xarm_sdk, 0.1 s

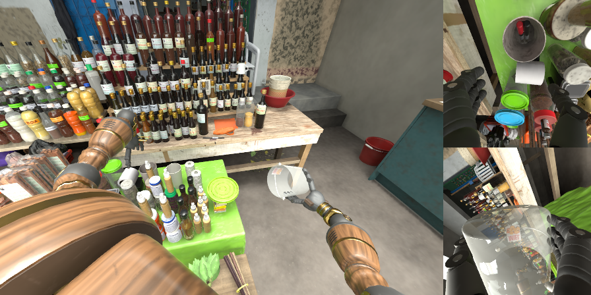R 770 53 167, 53 84 -10, -40 14 -91, 126, tips 0 -86 139, 23 59 147, 0 61 147, -23 63 147. L 428 808 232, -7 21 -98, -81 -58 -7, 112, tips 0 65 145, 23 -64 147, 0 -64 146, -23 -64 147. Camera 123 49 805, 66 44 -61, 56 -83 0
right.set_servo_cartesian([769.6, 53.0, 166.8, -96.5, 24.1, -35.2])
right.set_gripper_position(850)
right.move_thumb(0.0, -85.9, 139.1)
right.move_index(23.0, 58.8, 147.3)
right.move_middle(0.0, 60.9, 147.1)
right.move_ring(-23.0, 63.0, 147.1)
left.set_servo_cartesian([427.8, 807.5, 231.8, -176.0, 12.2, -53.9])
left.set_gripper_position(752)
left.move_thumb(0.0, 65.3, 144.9)
left.move_index(23.0, -63.9, 146.7)
left.move_middle(0.0, -63.9, 146.4)
left.move_ring(-23.0, -63.9, 146.5)

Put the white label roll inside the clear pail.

right.set_servo_cartesian([769.8, 53.0, 167.2, -96.5, 24.1, -35.2])
right.set_gripper_position(766)
right.move_thumb(0.0, -45.0, 151.1)
right.move_index(23.0, 34.4, 148.1)
right.move_middle(0.0, 35.4, 148.9)
right.move_ring(-23.0, 35.0, 149.1)
left.set_servo_cartesian([388.6, 813.7, 227.3, -179.6, 12.7, -56.2])
left.set_gripper_position(753)
left.move_index(23.0, -63.2, 146.7)
left.move_middle(0.0, -63.2, 146.3)
left.move_ring(-23.0, -63.2, 146.5)
